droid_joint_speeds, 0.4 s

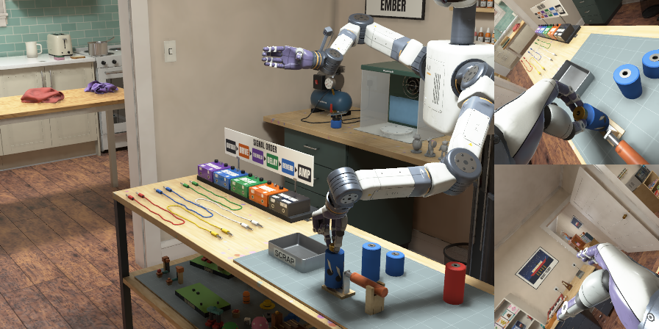R joints 122 55 -126 124 -19 -45 -151, 600 -117 567, 49 87 7, 85 -50 14, 96, tips 15 -12 123, 21 106 124, 4 106 125, -13 107 122, -28 104 102. L joints 37 46 -16 57 83 -96 -93, 538 450 137, -1 0 -100, -13 99 0, 20, tips 15 -30 124, 24 -66 125, 6 -65 125, -9 -40 63, -21 -39 57. Torso joints 809. Base. Camera 885 2023 827, -7 -96 -28, -100 8 -1

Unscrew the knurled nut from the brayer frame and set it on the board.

[-0.01, 0.00, 0.00, 0.00, -0.01, 0.00, 0.00, 0.00, 0.000, 0.000, 0.000, 0.000, 0.000, 0.000, 0.000, 0.000, 0.000, 0.000, 0.000, 0.000, 0.000, 0.000, 0.000, -0.93, 0.10, 0.55, 1.09, -0.65, 1.06, 2.27, 0.94, -0.001, -0.002, -0.002, -0.001, 0.005, -0.001, -0.002, 0.005, -0.002, -0.002, 0.000, -0.010, 0.000, 0.000, -0.006, 0.001, 0.000, 0.000, 0.000]
